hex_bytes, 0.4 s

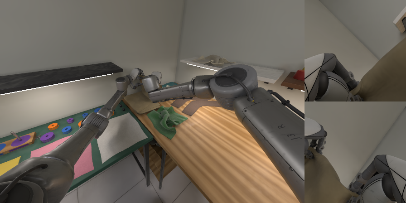R 28 300 702, 16 78 61, 19 -63 75, 3, tips 16 38 135, 27 57 137, 7 57 138, -11 54 132. L -83 301 859, 39 51 76, -35 85 -39, 3, tips 16 -38 135, 26 -57 137, 8 -59 138, -11 -54 133. Base. Head 15 33. Camera 497, 0 55 84, 100 0 0

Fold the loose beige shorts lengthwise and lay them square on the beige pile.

8FA69A80C8B8812801FFF8028017F280080080080080080080080080078A9897697077AC93FFFF800800800800800800800800800800800800800800800800800
